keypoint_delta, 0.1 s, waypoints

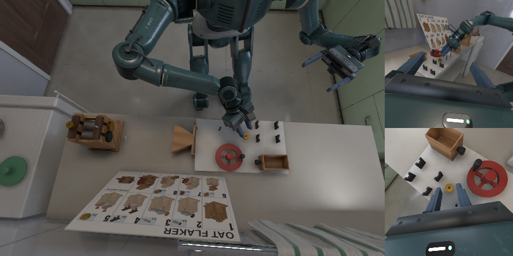R 190 667 186, 44 79 -43, -69 0 -72, 35. L 422 548 349, -87 7 -48, -47 10 87, 110. Base. Camera 739, -2 96 29, 100 2 0

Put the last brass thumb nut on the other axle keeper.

R504518497501499499500500500 B500500500
